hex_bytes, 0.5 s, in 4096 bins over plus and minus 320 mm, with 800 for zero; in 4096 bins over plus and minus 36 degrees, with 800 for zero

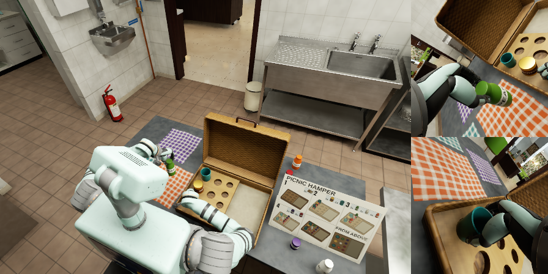R -131 1084 613, -2 100 0, -3 0 100, 49, tips 12 11 104, 18 72 105, 4 73 105. L -235 897 739, -1 100 0, -66 0 -75, 24, tips 11 -19 104, 16 -58 105, 3 -55 105. Base. Camera 1944, -3 70 71, 100 5 0

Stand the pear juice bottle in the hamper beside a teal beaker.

8008008008008008005707E672A83A8068A68147FD85480D800800800800800800E47800800800800800800800800800800800800
